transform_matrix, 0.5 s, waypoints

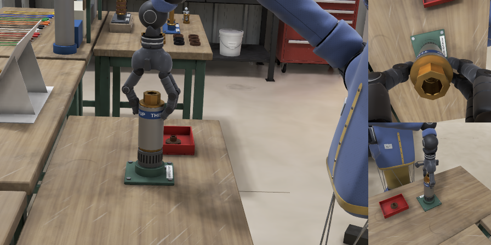R 712 120 202, 0 0 -100, -99 13 0, 60, tips 0 -40 176, 15 42 178, -15 43 178. Camera 491 1727 750, 7 -94 -34, -99 -9 5
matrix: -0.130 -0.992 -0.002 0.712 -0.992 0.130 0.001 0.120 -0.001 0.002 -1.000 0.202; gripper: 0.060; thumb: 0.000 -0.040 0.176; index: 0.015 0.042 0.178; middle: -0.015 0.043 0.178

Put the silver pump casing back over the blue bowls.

matrix: -0.877 -0.481 0.001 0.712 -0.481 0.877 0.000 0.120 -0.001 0.000 -1.000 0.201; gripper: 0.045; thumb: 0.000 -0.006 0.164; index: 0.015 0.015 0.172; middle: -0.015 0.015 0.172
